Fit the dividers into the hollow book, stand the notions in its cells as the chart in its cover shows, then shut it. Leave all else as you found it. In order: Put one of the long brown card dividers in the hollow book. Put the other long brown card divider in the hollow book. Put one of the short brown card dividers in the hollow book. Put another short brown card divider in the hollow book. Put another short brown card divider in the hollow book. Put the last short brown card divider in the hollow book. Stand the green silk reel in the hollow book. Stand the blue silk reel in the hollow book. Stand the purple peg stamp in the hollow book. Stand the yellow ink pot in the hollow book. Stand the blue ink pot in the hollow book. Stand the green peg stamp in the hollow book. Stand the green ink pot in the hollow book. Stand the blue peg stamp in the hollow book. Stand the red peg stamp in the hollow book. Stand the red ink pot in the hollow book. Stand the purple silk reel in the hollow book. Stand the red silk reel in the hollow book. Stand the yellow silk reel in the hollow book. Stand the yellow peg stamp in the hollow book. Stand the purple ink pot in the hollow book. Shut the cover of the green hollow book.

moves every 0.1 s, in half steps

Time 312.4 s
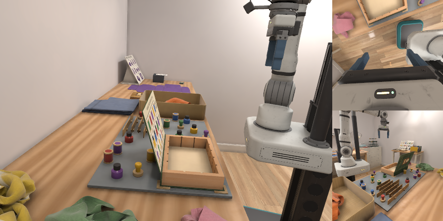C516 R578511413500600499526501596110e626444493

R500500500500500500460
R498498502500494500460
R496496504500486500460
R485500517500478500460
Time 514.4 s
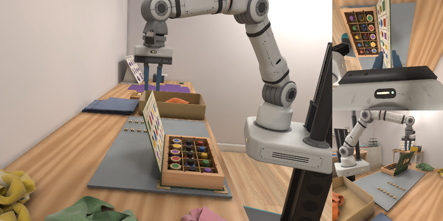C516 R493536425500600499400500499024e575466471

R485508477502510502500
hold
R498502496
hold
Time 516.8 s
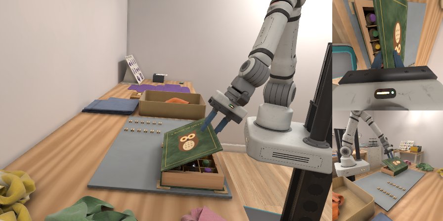C516 R541569422449586501414449503030e609450473

R524562499501502516500
R518554499501500512500
R514544499
R514530499498500502500
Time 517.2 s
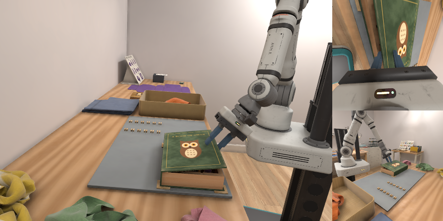C516 R545580421442582501418442503030e607454464

R518518499
R518512501
R514510499
hold
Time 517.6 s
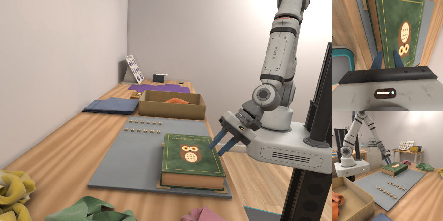C516 R548583421442582501418442503030e607455462

hold
hold
R510480499502500500540
R520458499
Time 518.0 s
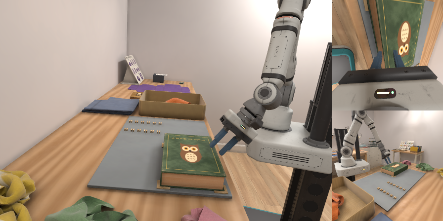C516 R549580421442582501418442503036e608454462

R522434501
R520420501
R516414499
R514418499
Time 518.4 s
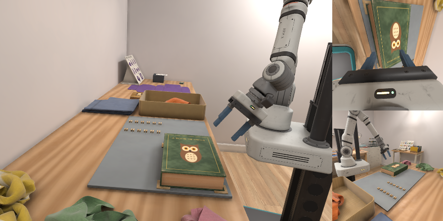C516 R554563421442582501418442503070e617448475

R508436500
R504458500
R500480498
hold
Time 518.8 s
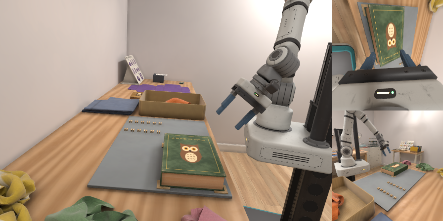C516 R554556421442582501418442503070e621446482

hold
hold
hold
hold
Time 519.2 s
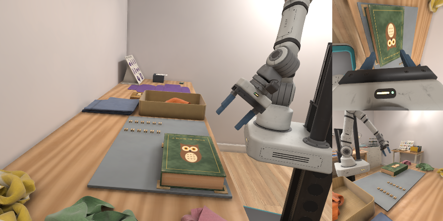C516 R554556421442582501418442503070e621446482

hold
hold
hold
hold
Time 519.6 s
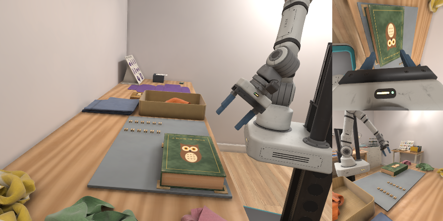C516 R554556421442582501418442503070e621446482

done
